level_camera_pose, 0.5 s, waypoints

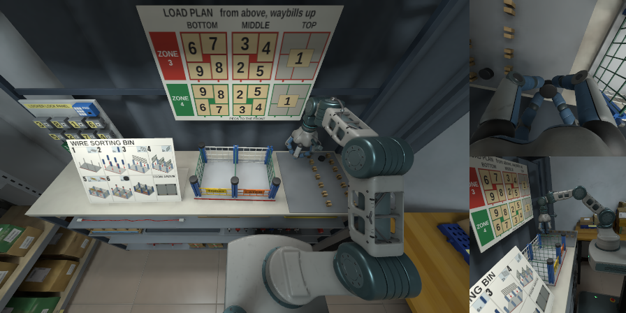R 312 584 521, 0 100 0, -85 0 53, 28, tips 0 -22 157, 24 0 156, 0 25 157, -23 0 156. Base. Camera 1555, 0 76 65, 100 0 0
R578646380500600500415500553028t500500500i500500500m500500500r500500500 B500500500

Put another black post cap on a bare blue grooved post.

R532628378500600500415500553013t500510496i485500493m500483492r515500493
